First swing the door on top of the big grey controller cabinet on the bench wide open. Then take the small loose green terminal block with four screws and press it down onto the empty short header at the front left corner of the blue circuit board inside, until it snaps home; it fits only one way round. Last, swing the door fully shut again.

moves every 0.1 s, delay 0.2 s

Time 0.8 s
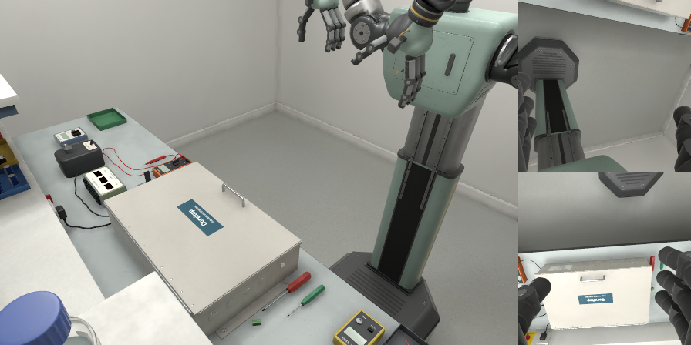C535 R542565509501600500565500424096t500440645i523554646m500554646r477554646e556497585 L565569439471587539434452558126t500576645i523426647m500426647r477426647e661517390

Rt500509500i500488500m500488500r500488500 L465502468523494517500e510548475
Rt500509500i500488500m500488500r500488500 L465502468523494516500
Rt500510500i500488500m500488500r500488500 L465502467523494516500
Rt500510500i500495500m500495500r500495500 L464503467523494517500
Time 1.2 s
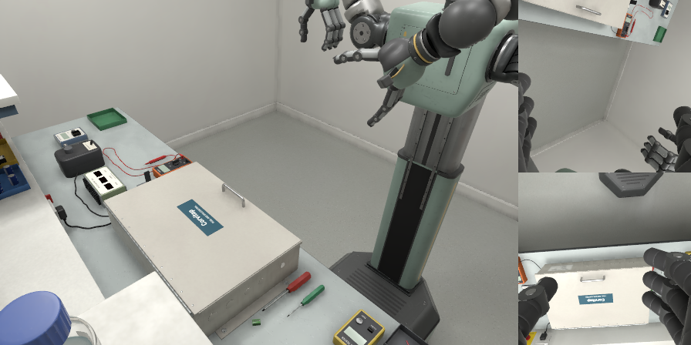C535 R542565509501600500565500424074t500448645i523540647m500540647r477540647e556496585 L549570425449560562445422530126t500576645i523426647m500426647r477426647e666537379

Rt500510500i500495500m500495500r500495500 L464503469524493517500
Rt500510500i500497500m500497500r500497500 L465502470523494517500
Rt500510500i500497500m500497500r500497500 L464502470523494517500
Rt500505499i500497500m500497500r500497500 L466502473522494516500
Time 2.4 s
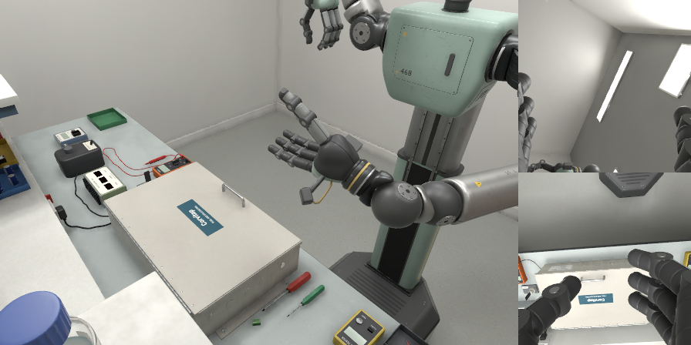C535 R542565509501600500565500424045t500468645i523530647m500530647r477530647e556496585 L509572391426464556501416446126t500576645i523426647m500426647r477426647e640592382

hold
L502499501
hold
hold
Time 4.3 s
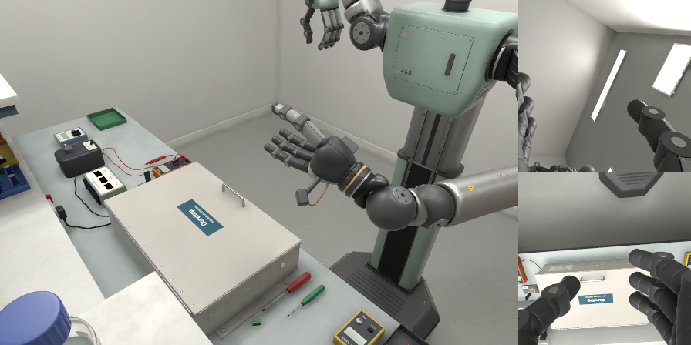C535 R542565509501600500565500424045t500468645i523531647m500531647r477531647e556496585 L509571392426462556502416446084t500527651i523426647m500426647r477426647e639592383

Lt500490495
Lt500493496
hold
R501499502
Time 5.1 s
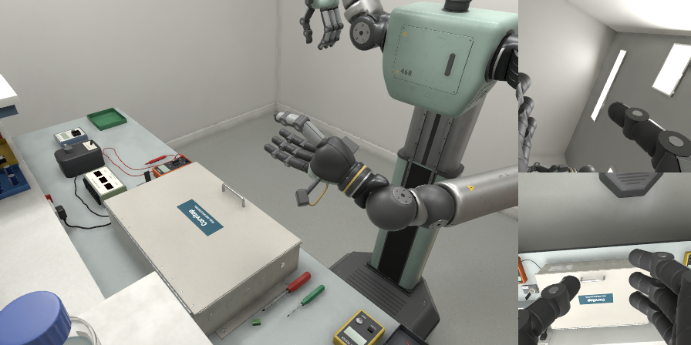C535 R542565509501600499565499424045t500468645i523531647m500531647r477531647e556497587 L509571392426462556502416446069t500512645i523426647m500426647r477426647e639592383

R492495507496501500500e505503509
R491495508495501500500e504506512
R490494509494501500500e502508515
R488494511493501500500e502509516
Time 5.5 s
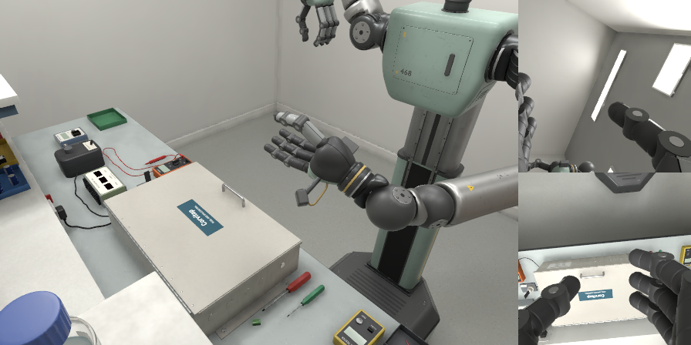C535 R538563512501600494563494423045t500468645i523531647m500531647r477531647e557500592 L509571392426462556502416446069t500513645i523426647m500426647r477426647e639593382

R486494512492501500500e502512518
R486494513492501500500e502514519
R486495514491501500500e502515520
R485496515490500500500e502518521
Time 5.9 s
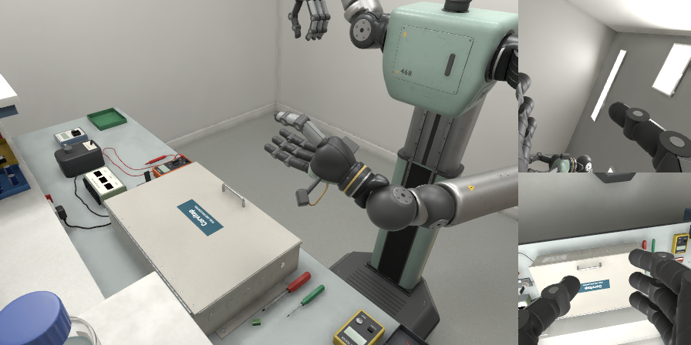C535 R532561516501598482562485423045t500468645i523531647m500531647r477531647e559506601 L509571392426463556502416446070t500513645i523426647m500426647r477426647e639593383

R484497515490499500500e501521521
R484499515489499500500e499523520
R483501515489499500500e498525521
R484503514489498500500e496527519
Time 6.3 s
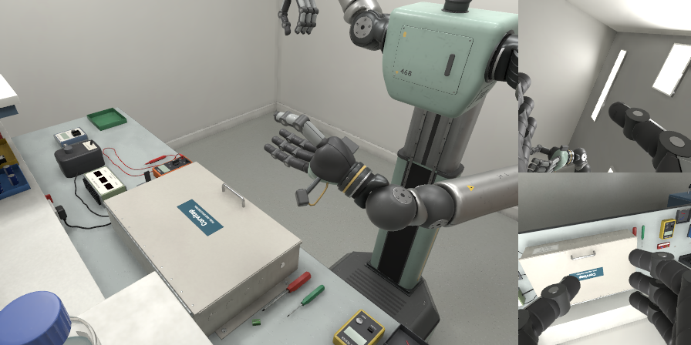C535 R525560522502594467562473427045t500468645i523531647m500531647r477531647e559515611 L509571392426463556502416446070t500513645i523426647m500426647r477426647e639593383

R484505512488497500500e495529517
R485506510488496500500e493531515
R485509507488495500500e490532512
R486511503488494501500e488533509
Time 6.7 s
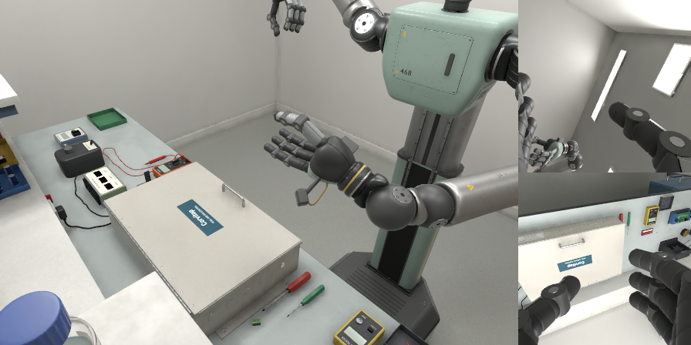C535 R516562527505586449565458437045t500468645i523531647m500531647r477531647e557529620 L509571392426463556501416446070t500513645i523426647m500426647r477426647e639592383

R487513499489493501500e486532506
R487514495489492502500e483533503
R488515491489491502500e481532499
R490515486490490503500e478532495
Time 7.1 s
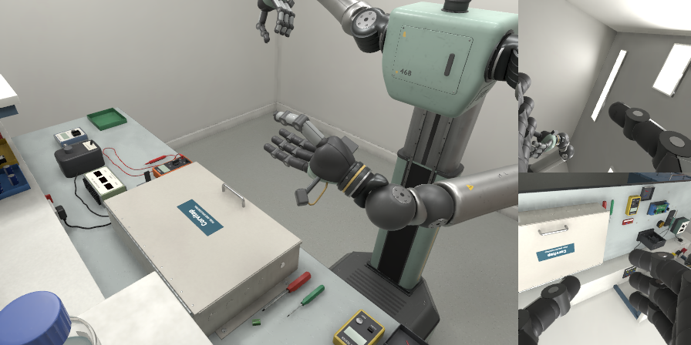C535 R510566527510577436571450450045t500468645i523531647m500531647r477531647e552544623 L509571392426463556501416446070t500513645i523426647m500426647r477426647e639592383

R492515482491490503500e476531492
R494515478492489504500e475526488
R496514474493487505500e472523485
R498512471494487506500e471518480
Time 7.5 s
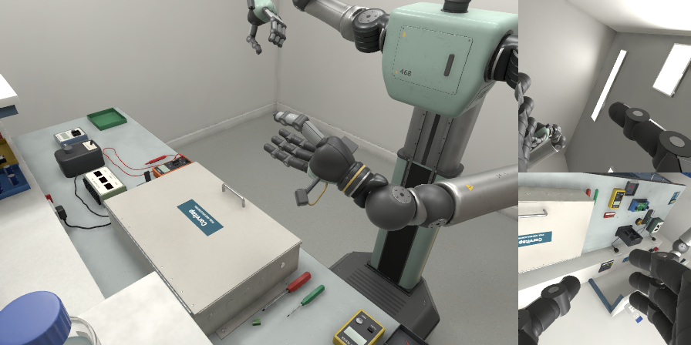C535 R505573520518566427579447470045t500468645i523531647m500531647r477531647e542557620 L509571392426463556501416446070t500513645i523426647m500426647r477426647e639592383

R500512468494487507500e472515478
R501510467495487508500e474510476
R503509466497486509500e474506473
R504507467498486509500e476499471
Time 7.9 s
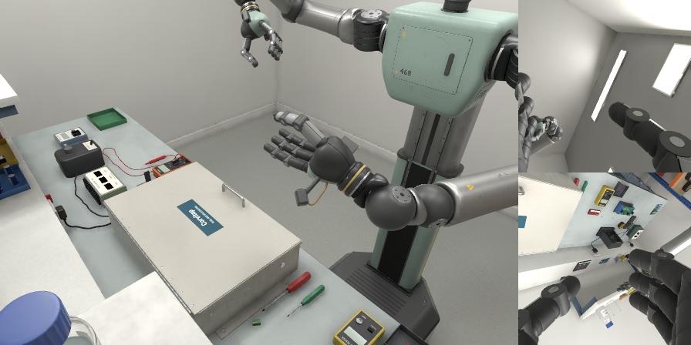C535 R504579507527562426588453492045t500468645i523531647m500531647r477531647e531563612 L509572392426463556501416446070t500513645i523426647m500426647r477426647e639593382

R504506468499486510500e477493471
R504506469500487512500e479491471
R504505470501487513500e481486471
R504504473502487513500e484481473
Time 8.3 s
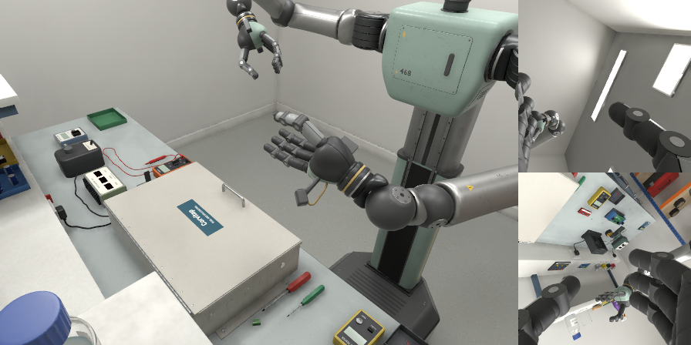C535 R505582493533564431593466513045t500468645i523531647m500531647r477531647e521561600 L509571392426463556502416446070t500513645i523426647m500426647r477426647e640592382

R502502477502488514500e488478474
R501502481503489514500e491477476
R498501485504491514500e494474477
R496500488505491515500e496473478
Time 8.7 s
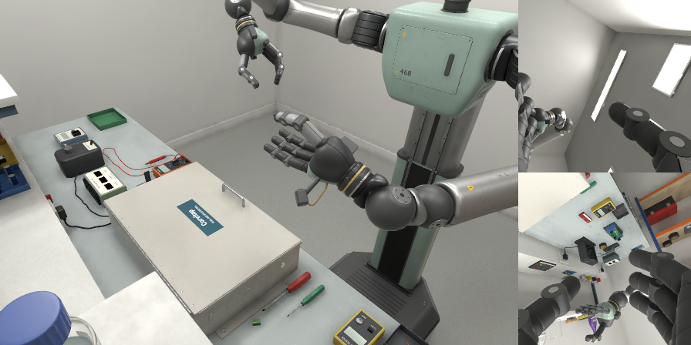C535 R505585482532573439594484531045t500468645i523531647m500531647r477531647e516552589 L509571392426463556502416446070t500513645i523426647m500426647r477426647e640593382

R494499491505492515500e499471479
R491498494505493514500e501473482
R490495497505493514500e503472483
R488494500506494514500e506471485
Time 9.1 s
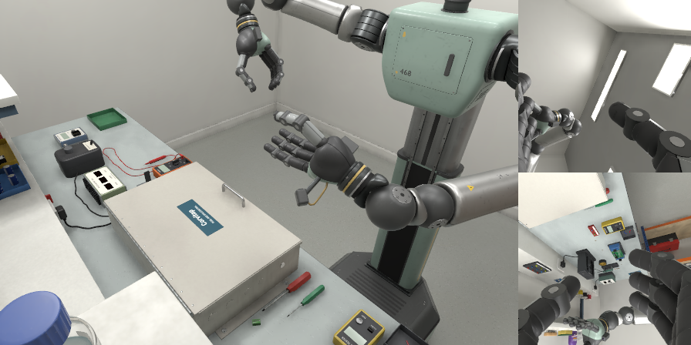C535 R502585477522583449590502543045t500468645i523531647m500531647r477531647e516540581 L509571392426463556502416446070t500513645i523426647m500426647r477426647e640592382

R487493502506496514500e508472487
R487491504506496513500e508475488
R486490506505497512500e509476490
R486490508505498511500e510477492
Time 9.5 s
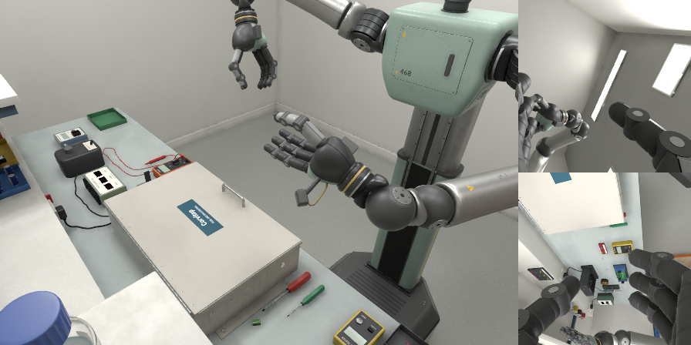C535 R495583477508590458585516551045t500468645i523531647m500531647r477531647e519528576 L509571392426463556502416446070t500513645i523426647m500426647r477426647e640592382

R486489509505498511500e510479492
R487489509505498510500e510481492
R489489509504499509500e509484493
R490489508503499508500e508486495
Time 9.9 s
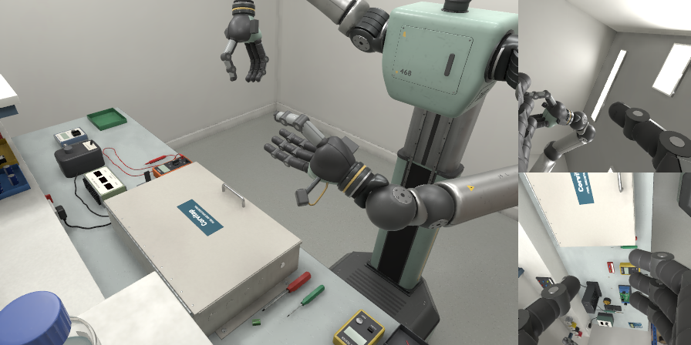C535 R488579481495593465579525556045t500468645i523531647m500531647r477531647e524519575 L509571392426463556502416446070t500513645i523426647m500426647r477426647e640592382

R492490508503499506500e507488494
R494492507503500505500e506490494
R495494506502500504500e505492495
R497495504501500503500
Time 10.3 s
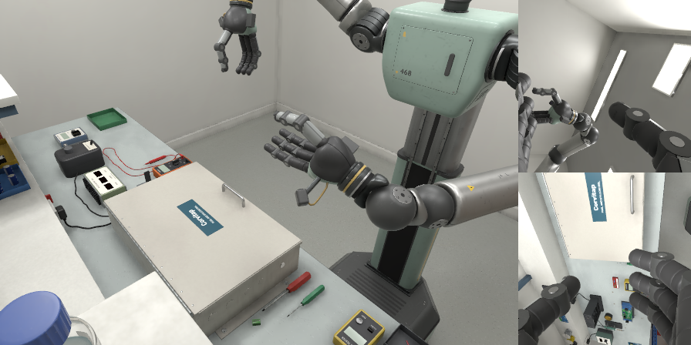C535 R483575485486594469575531558045t500468645i523531647m500531647r477531647e528514574 L509571392426462556502416446070t500513645i523426647m500426647r477426647e640593382

R499496503501500502500
hold
hold
hold
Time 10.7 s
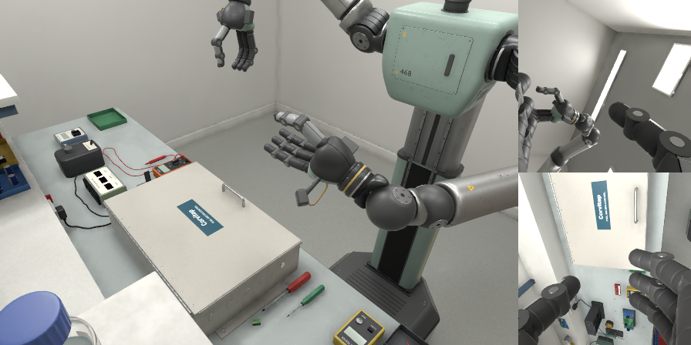C535 R481573486482594471574532559045t500468645i523531647m500531647r477531647e529513574 L509571392426463556502416446070t500513645i523426647m500426647r477426647e640592382

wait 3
R503499501
hold
hold
R501499500
hold
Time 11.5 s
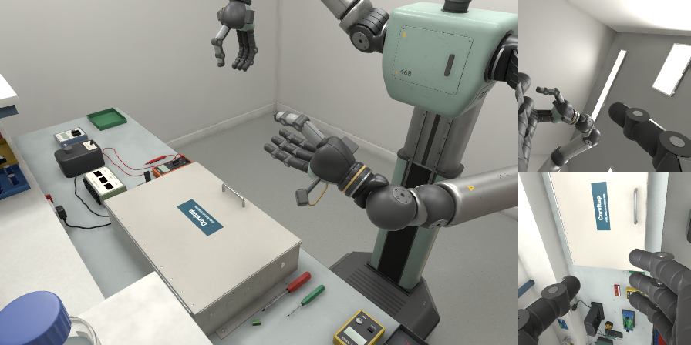C535 R481573486482594471574532559045t500468645i523531647m500531647r477531647e529513574 L509571392426463556502416446070t500513645i523426647m500426647r477426647e640592382

R502500500 L502501501
R502503500e499504496 L502504501e496503501
R502508501e499508496 L502507500e496507501
R501511501e499512496 L501510500e496512501
R501514500e499515496 L501514501e496516501
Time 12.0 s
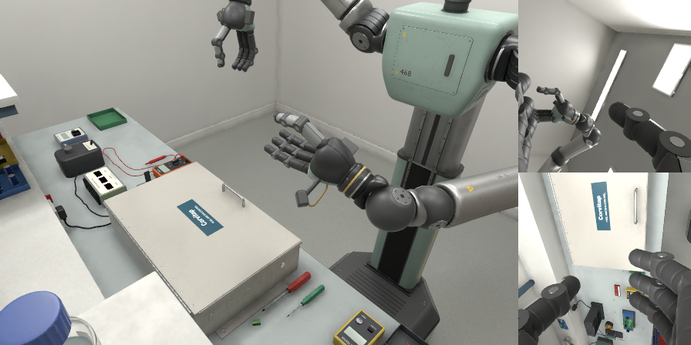C535 R481575486482594471574532559045t500468645i523531647m500531647r477531647e529515574 L509573392426463556502416446070t500513645i523426647m500426647r477426647e640594382

R501518500e499519496 L502518501e497520501
R502521501e499521497 L502521500e497522502
R502524501e498522498 L502524500e496523502
R502523500e497522497 L502523501e496522502
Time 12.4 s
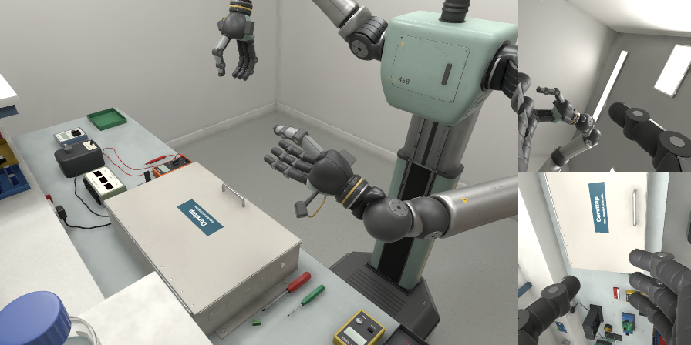C535 R481582486482594471574532559045t500468645i523531647m500531647r477531647e529523574 L509580392426463556502416446070t500513645i523426647m500426647r477426647e640602382

R501523501e497522497 L502522501e496522502
R501520501e498520497 L501520501e496521502
R502517501e499518496 L501517501e496519501
R502517500e499519496 L502517501e497519501
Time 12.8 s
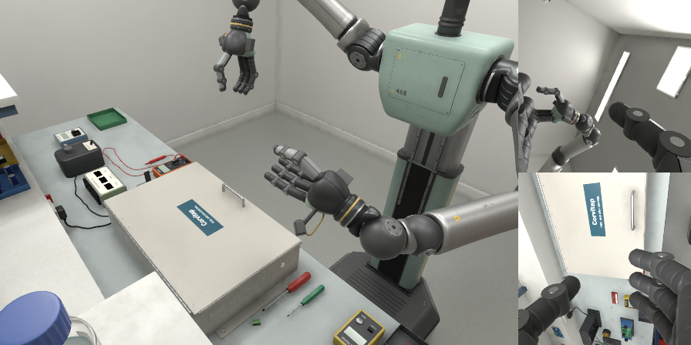C535 R481593486482594471574532559045t500468645i523531647m500531647r477531647e528532574 L509591392426462556502416446070t500513645i523426647m500426647r477426647e639612383

R502518500e499519496 L502518501e497520501
R502519500e499519496 L502519500e497521501
R501519501e499520496 L502519500e497521501
R501520501e499521497 L502520500e497521501
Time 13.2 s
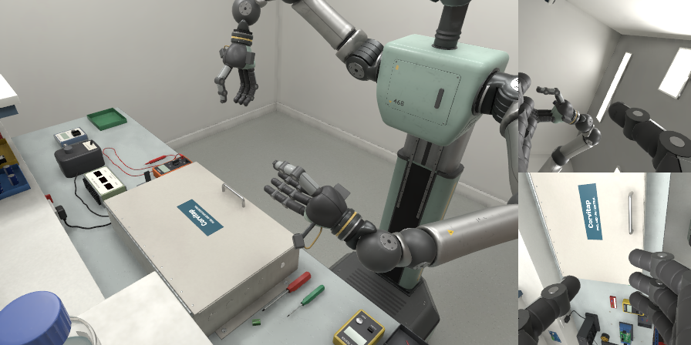C535 R481601486482594471574532559045t500468645i523531647m500531647r477531647e528541574 L509599392426462556502416446070t500513645i523426647m500426647r477426647e639620383

R502519500e499520496 L501518501e497520501
R502519500e499520497 L501519501e497521502
R502519501e499520497 L502519501e497521502
R501519501e499520497 L502519500e497521501
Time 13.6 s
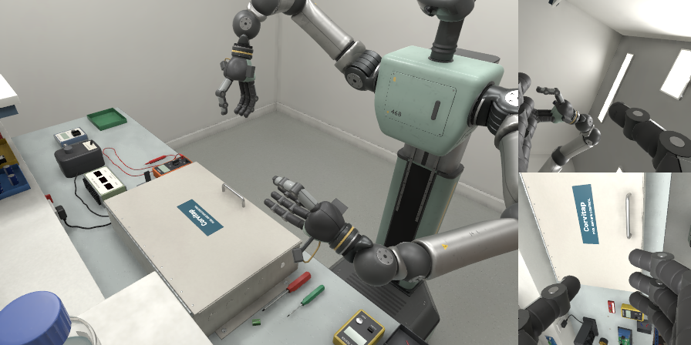C535 R481610486482594471574532559045t500468645i523531647m500531647r477531647e528550574 L509608392426463556502416446070t500513645i523426647m500426647r477426647e639629383

R501518500e499519496 L501518500e497520501
R501518500e499519496 L501518501e497520501
R502518500e499519497 L502518501e497520501
R502518501e499519497 L502518500e497519501
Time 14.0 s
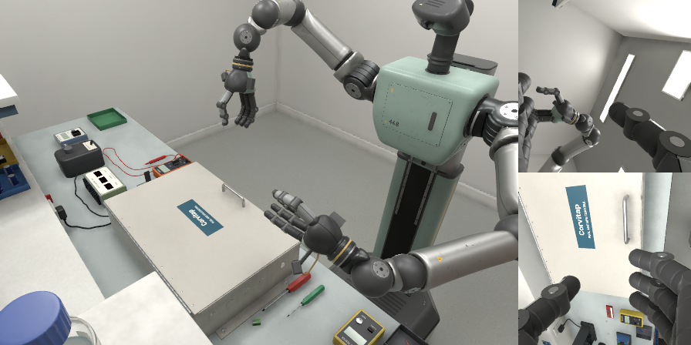C535 R481620486482594471574532559045t500468645i523531647m500531647r477531647e528559574 L509618392426463556502416446070t500513645i523426647m500426647r477426647e639638383

R502520501e499520497 L502520500e497520501
R501519501e499520497 L501519501e497521501
R501520500e499520497 L501520501e497521501
R501518500e499519496 L501518501e497520501
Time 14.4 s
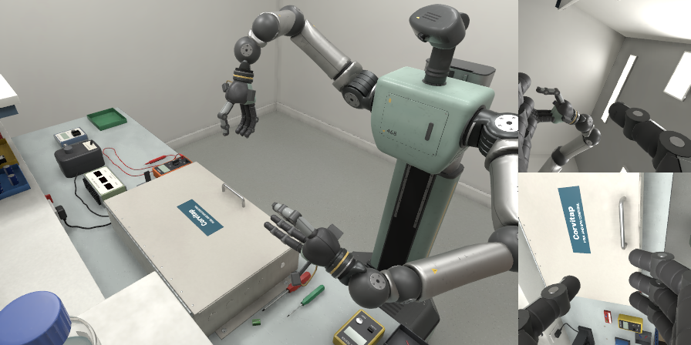C535 R481628486482594471574532559045t500468645i523531647m500531647r477531647e528567574 L509626392426463556502416446070t500513645i523426647m500426647r477426647e639647383

R501519501e499520497 L502518500e497520501
R502519501e499520497 L502519500e497521501
R502519500e499520497 L502519500e497521501
R501519500e499520496 L501519501e497521501
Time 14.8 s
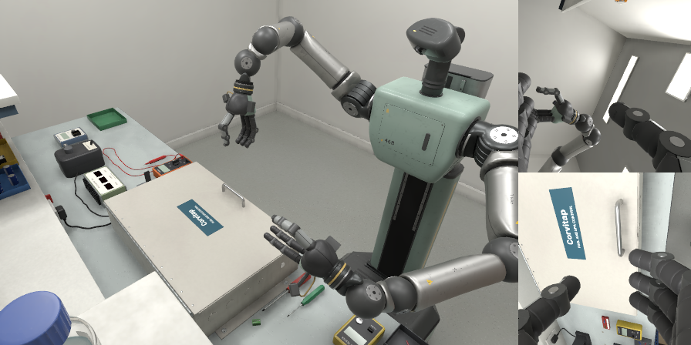C535 R481637486482594471574532559045t500468645i523531647m500531647r477531647e528576574 L509635392426463556502416446070t500513645i523426647m500426647r477426647e639656383

R501520500e499521497 L501520501e497522501
R501520500e499521497 L501520501e497522501
R501519501e499520497 L502519501e497521501
R502520501e499521497 L502520501e497521501
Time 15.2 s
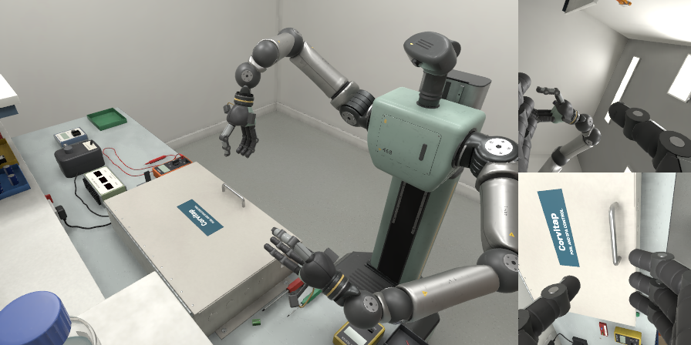C535 R481646486482594471574532559045t500468645i523531647m500531647r477531647e528585574 L509644392426463556502416446070t500513645i523426647m500426647r477426647e639665383

R502519500e499520497 L501519500e497520501
R501517500e500519496 L501517500e497520501
R501514500e501517496 L501513500e498519500
R501510501e500513496 L502510500e498514500
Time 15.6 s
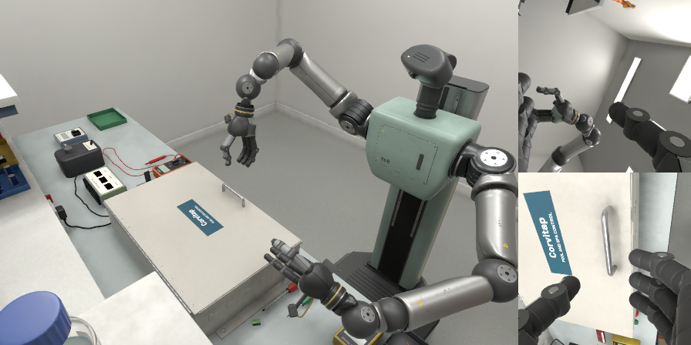C535 R481655486482594471574532559045t500468645i523531647m500531647r477531647e528594574 L509654392426463556502416446070t500513645i523426647m500426647r477426647e639674383

R501506501e499508497 L502506501e498508501
L501502501
hold
hold
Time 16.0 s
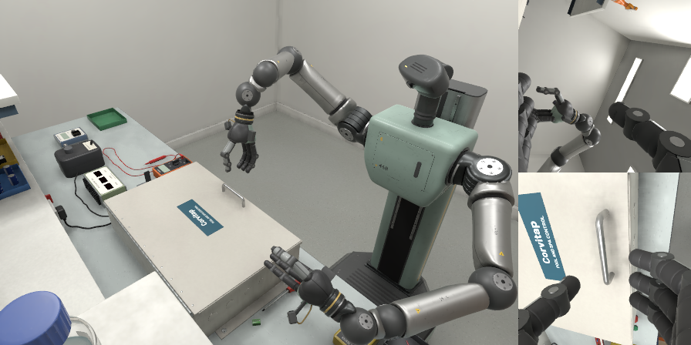C535 R481659486482594471574532559045t500468645i523531647m500531647r477531647e529598574 L509657392426462556502416446070t500513645i523426647m500426647r477426647e639678382

hold
R499511495t500502500i500497500m500497500r500497500e490510494
R497523490t500505500i500495500m500495500r500495500e485516490
R495530487i500495500m500495500r500495500 L501500500
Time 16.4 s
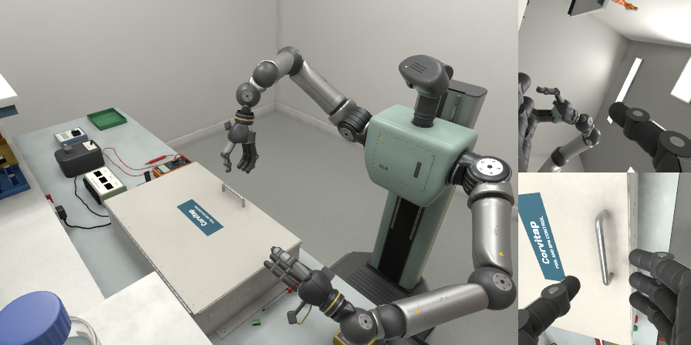C535 R481660485482594471574533559045t500468645i523530647m500530647r477530647e527600573 L509657392426462556502416446070t500513645i523426647m500426647r477426647e639678382

R495530487t500505500i500495500m500495500r500495500
R497528489t500505500i500495500m500495500r500495500
R497523492t500505500i500495500m500495500r500495500
R497518494t500501500i500499500m500499500r500499500e489514492
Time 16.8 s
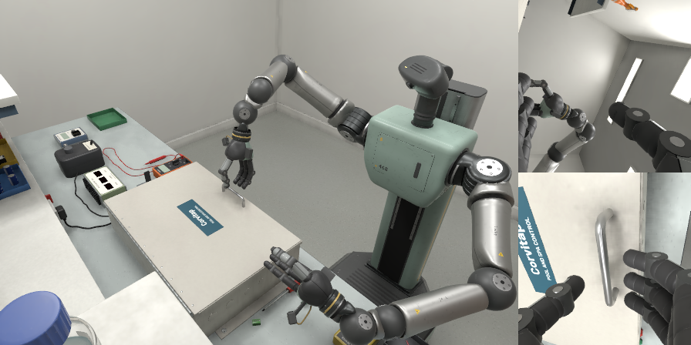C535 R478674480482594471574532559033t500473645i523524647m500524647r477524647e522605569 L509657392426463556501416446070t500513645i523426647m500426647r477426647e639678382

R498514496t500510497i500494498m500494498r500494498e490513493
R499508499t500501500i500499500m500499500r500499500
Rt500505499i500497500m500497500r500497500
Rt500513496i500494499m500493499r500493499
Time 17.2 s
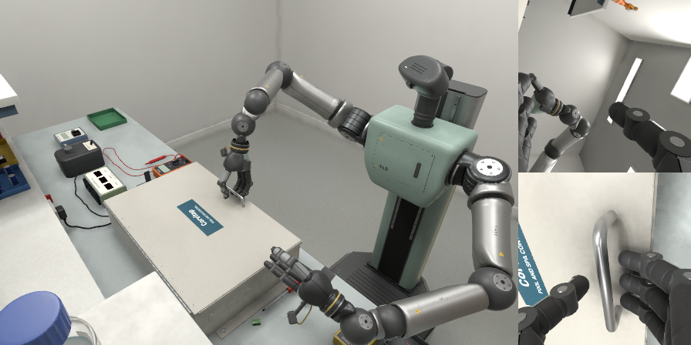C535 R477680478482594471574532559023t500479644i523519645m500520646r477520646e519610568 L509657392426463556502416446070t500513645i523426647m500426647r477426647e640678382

R501500500t500498501i500503501m500501500r500501500
hold
hold
hold
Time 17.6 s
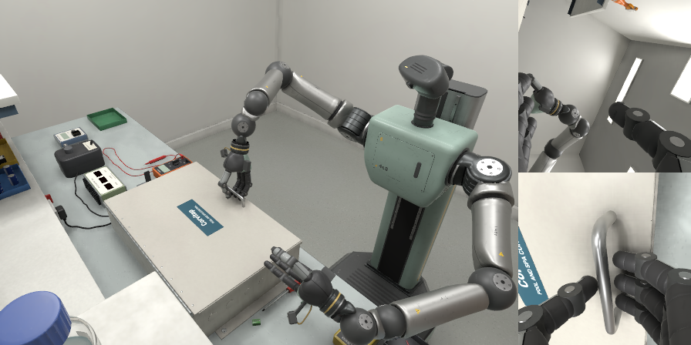C535 R477680478482594471574532559020t500481644i523517645m500519646r477519646e519610568 L509657392426463556502416446070t500513645i523426647m500426647r477426647e639678382

Ri500505502
R500500500
Ri500506501
Ri500506501
hold
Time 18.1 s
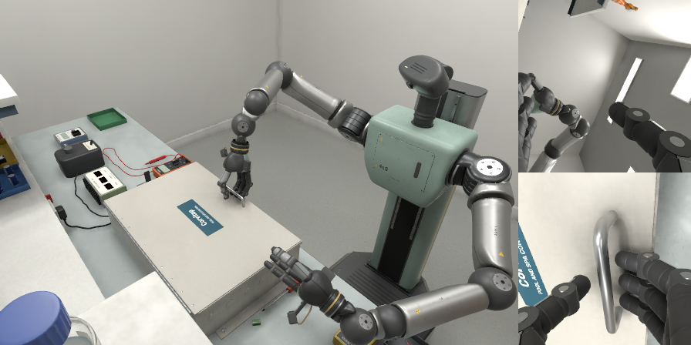C535 R477680478482594471574532559026t500477645i523519646m500521646r477521646e519610568 L509657392426462556502416446070t500513645i523426647m500426647r477426647e639678382

Rt500503500i500499501m500498500r500498500 Lt500499500
Rt500505500i500498501m500496500r500496500
Ri500497501
Rt500505500i500497500m500496500r500496500
Rt500504500i500496500m500496500r500496500
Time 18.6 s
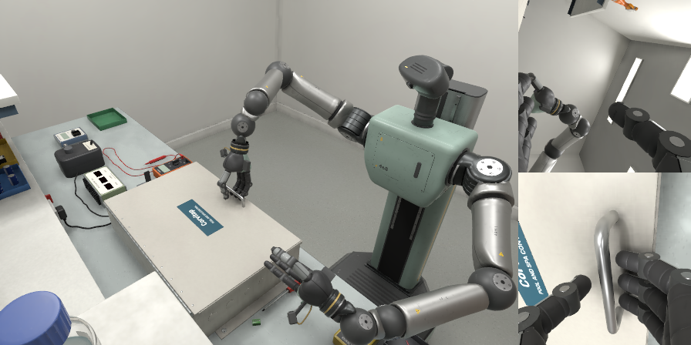C535 R477680478482594471574532559021t500480645i523518646m500519646r477519646e519610568 L509657392426462556502416446069t500513645i523426647m500426647r477426647e639678382

Rt500504500m500496500r500496500
Rt500504500i500497500m500496500r500496500
Rt500504500i500497500m500496500r500496500
Rt500504500i500497500m500496500r500496500
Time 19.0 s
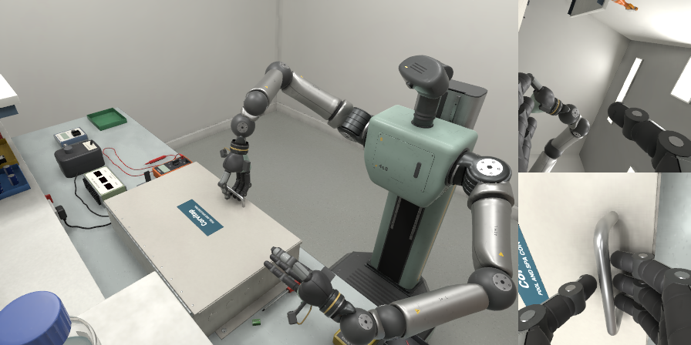C535 R477680478482594471574532559012t500484645i523514646m500514646r477514646e519610568 L509657392426463556502416446069t500512645i523426647m500426647r477426647e639678382

Rt500504500i500497500m500496500r500496500
Rt500504500i500497500m500496500r500496500
Rt500504500i500497500m500496500r500496500
Rt500504500i500497500m500496500r500496500
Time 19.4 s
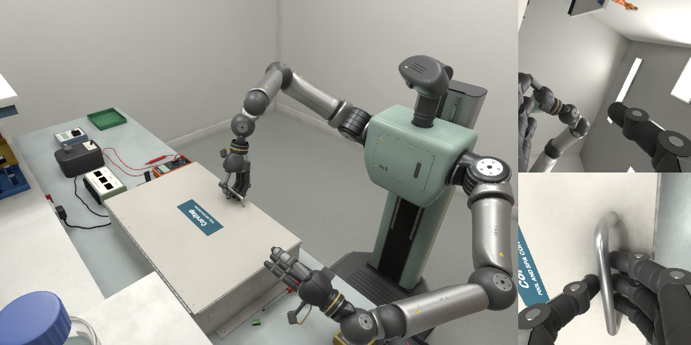C535 R477680478482594471574532559003t500489645i523510646m500510646r477510646e519610568 L509657392426463556502416446069t500512645i523426647m500426647r477426647e639678382

Rt500504500i500496500m500496500r500496500
R501494500
R500487500501500500500t500501500i500501501m500499500r500501500
R499477498501500499500t500504498i500501500m500497499r500498499
